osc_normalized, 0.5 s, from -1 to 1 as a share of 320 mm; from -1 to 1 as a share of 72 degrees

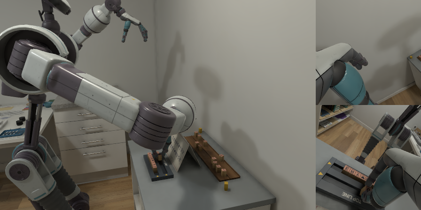R 494 -110 61, -4 1 -100, -100 5 4, 3, tips 22 42 153, 24 74 155, 9 55 79. L 480 462 584, 0 0 -100, -100 0 0, 119, tips 21 14 152, 30 -130 154, 6 -130 154. Base. Camera 278 -1092 619, 20 93 -30, 97 -22 -3

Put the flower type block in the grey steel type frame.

[0.004, 0.004, -0.050, 0.000, 0.000, 0.000, 0.94, -0.007, -0.042, 0.012, -0.006, 0.041, 0.012, 0.000, 0.000, 0.000, 0.000, 0.000, 0.000, 0.000, 0.000, 0.000, -1.00, 0.000, 0.000, 0.000, 0.000, 0.000, 0.000, 0.000, 0.000, 0.000, 0.000, 0.000, 0.000]
